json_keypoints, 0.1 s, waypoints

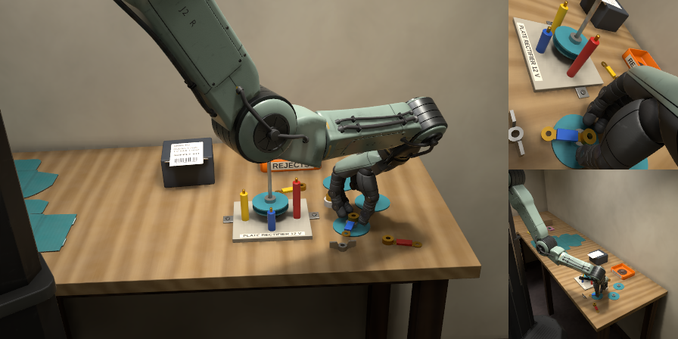R 562 92 880, -1 0 -100, -16 99 0, 28, tips 20 32 149, 31 80 150, 8 80 150, -13 48 80. Base. Camera -135 -673 1528, 46 76 -47, 84 -54 -5
{"arm": {"points": [562.4, 91.9, 999.6, 565.3, 67.7, 879.7, 557.7, 115.3, 879.6], "thumb": [19.8, 32.3, 149.2], "index": [30.6, 79.6, 150.1], "middle": [8.2, 79.6, 149.8], "ring": [-13.5, 48.2, 80.1]}, "base": [0.0, 0.0, 0.000]}

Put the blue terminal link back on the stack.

{"arm": {"points": [561.7, 91.6, 995.1, 565.1, 67.2, 875.2, 557.5, 115.1, 875.1], "thumb": [19.9, 32.0, 149.2], "index": [30.6, 79.9, 150.2], "middle": [8.2, 79.8, 149.8], "ring": [-13.5, 48.6, 80.0]}, "base": [0.9, 0.0, -0.001]}
